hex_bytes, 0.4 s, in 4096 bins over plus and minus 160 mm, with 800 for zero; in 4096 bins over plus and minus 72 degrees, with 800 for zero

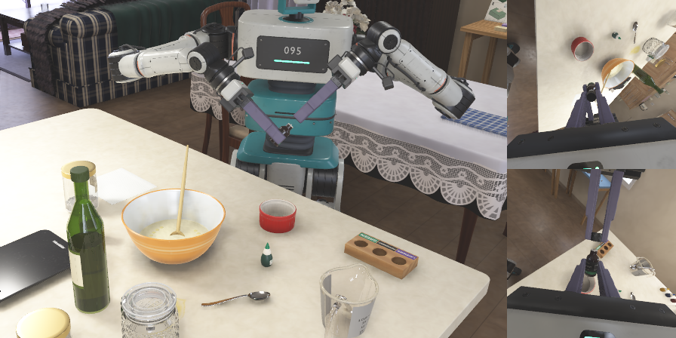R 81 540 1293, 71 63 -31, -12 -33 -94, 27. L 129 489 1304, -69 70 -15, -16 -36 -92, 21. Base. Camera 749, 2 44 90, 100 -4 0

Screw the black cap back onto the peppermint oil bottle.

800800800800800800FFF803805901800800800FF8800800800
